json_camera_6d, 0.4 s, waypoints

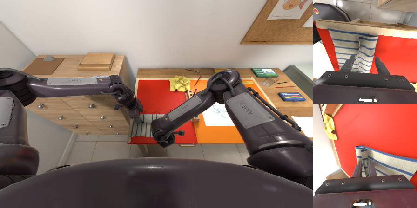R 47 111 684, 0 -23 97, 0 97 23, 16. L -98 74 669, 26 53 81, -1 -83 55, 62. Base. Head 0 56. Camera 1409, 0 -56 -83
{"right": {"position": [0.047, 0.111, 0.684], "rotation": [1.000, -0.004, -0.002, 0.005, 0.972, 0.235], "gripper": 0.016}, "left": {"position": [-0.098, 0.074, 0.669], "rotation": [-0.966, 0.150, 0.210, -0.009, -0.832, 0.555], "gripper": 0.062}, "base": [0.000, 0.000, 0.000], "head": [0.000, 0.977]}

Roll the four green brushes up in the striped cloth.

{"right": {"position": [0.046, 0.115, 0.664], "rotation": [0.998, -0.009, 0.066, -0.001, 0.989, 0.148], "gripper": 0.016}, "left": {"position": [-0.098, 0.074, 0.669], "rotation": [-0.966, 0.150, 0.210, -0.009, -0.832, 0.555], "gripper": 0.062}, "base": [0.000, 0.000, 0.000], "head": [-0.003, 0.977]}
